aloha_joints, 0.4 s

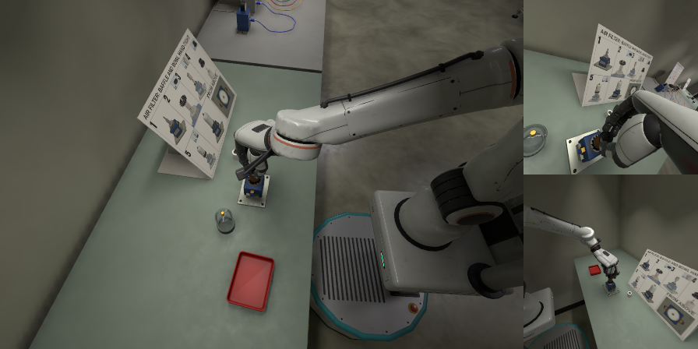R joints -1 1 116 -56 57 64, 577 -88 133, -2 0 -100, 58 -81 -2, 19, tips 22 45 177, 34 84 178, 9 85 178, -14 59 81, -31 59 73. Torso joints 486. Base. Camera 543 301 722, 2 -53 -85, -100 -5 1
[-0.016, 0.017, 2.028, -0.979, 0.998, 1.109, 0.14, 0.022, 0.045, 0.177, 0.034, 0.084, 0.178, 0.009, 0.085, 0.178, -0.014, 0.059, 0.081, -0.031, 0.059, 0.073, 0.486, 0.000, 0.000, 0.000]

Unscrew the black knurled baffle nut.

[0.133, -0.079, 2.136, -0.528, 0.586, 0.440, 0.03, 0.021, 0.058, 0.174, 0.033, 0.081, 0.177, 0.009, 0.080, 0.176, -0.014, 0.060, 0.080, -0.031, 0.059, 0.072, 0.485, 0.000, 0.000, 0.000]
